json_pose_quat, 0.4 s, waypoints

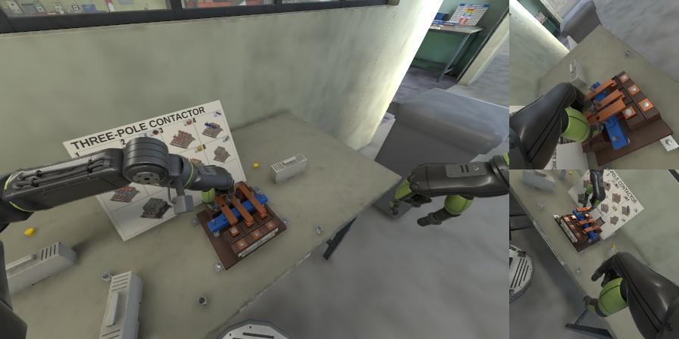R 336 -276 212, 0 0 -100, 43 90 0, 18, tips 15 24 124, 15 70 125, 6 44 74, -10 40 66, -21 39 60. L 385 117 130, 1 -2 -100, -65 76 -2, 5, tips 15 -33 124, 15 -61 125, 6 -45 63, -10 -43 56, -22 -42 51. Base. Camera 103 7 535, 72 7 -69, 9 -100 0
{"right": {"position": [0.336, -0.276, 0.212], "rotation": [0.001, -0.223, -0.975, -0.002], "gripper": 0.018, "thumb": [0.015, 0.024, 0.124], "index": [0.015, 0.070, 0.125], "middle": [0.006, 0.044, 0.074], "ring": [-0.010, 0.040, 0.066], "little": [-0.021, 0.039, 0.060]}, "left": {"position": [0.385, 0.117, 0.130], "rotation": [0.003, -0.346, 0.938, -0.011], "gripper": 0.005, "thumb": [0.015, -0.033, 0.124], "index": [0.015, -0.061, 0.125], "middle": [0.006, -0.045, 0.063], "ring": [-0.010, -0.043, 0.056], "little": [-0.022, -0.042, 0.051]}, "base": [0.000, 0.000, 0.000]}

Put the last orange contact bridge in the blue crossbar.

{"right": {"position": [0.336, -0.277, 0.212], "rotation": [0.002, -0.223, -0.975, -0.003], "gripper": 0.017}, "left": {"position": [0.385, 0.117, 0.127], "gripper": 0.000, "thumb": [0.017, -0.050, 0.118], "index": [0.018, -0.046, 0.120], "ring": [-0.011, -0.043, 0.056], "little": [-0.021, -0.042, 0.051]}, "base": [0.000, 0.000, -0.001]}
